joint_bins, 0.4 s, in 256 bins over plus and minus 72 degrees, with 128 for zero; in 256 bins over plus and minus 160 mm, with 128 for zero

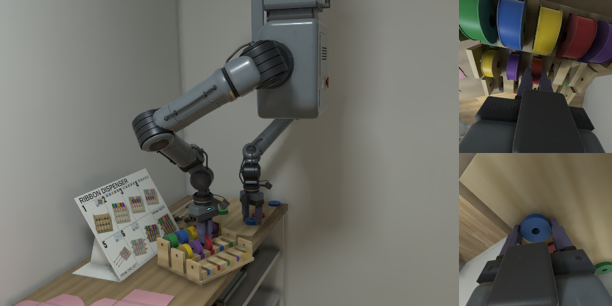R joints 5 62 -58 101 -42 -37 40, 232 -351 23, 0 0 -100, 87 -49 0, 61. L joints 62 14 -113 97 -62 -30 143, 296 41 91, 0 0 -100, -46 -89 0, 18. Torso joints 761. Base. Camera -230 1409 677, 29 -94 -20, -96 -29 -3

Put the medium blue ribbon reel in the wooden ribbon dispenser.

128 131 129 132 126 129 131 127 128 128 128 128 128 128 128 89 128 128 128 128
